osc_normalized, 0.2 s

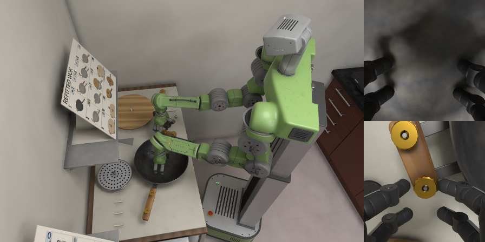R 552 -32 100, -1 0 -100, 21 98 0, 29, tips 19 -23 147, 18 22 146, -18 22 147, -18 -22 147. L 491 166 31, 1 0 -100, 13 -99 0, 70, tips 18 43 147, 18 -43 147, -18 -44 147, -18 43 147. Base. Camera 200 825 1327, 16 -61 -78, -96 -29 2

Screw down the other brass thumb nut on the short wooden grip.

[-0.001, 0.040, -0.001, 0.001, 0.003, 0.554, 0.71, 0.000, 0.036, 0.000, 0.000, -0.042, 0.007, 0.000, -0.048, 0.004, 0.000, 0.033, -0.002, 0.000, 0.000, 0.000, 0.000, 0.000, 0.000, -0.12, 0.000, 0.000, 0.000, 0.000, 0.000, 0.000, 0.000, 0.000, 0.000, 0.000, 0.009, -0.001, 0.000, 0.000, 0.000]
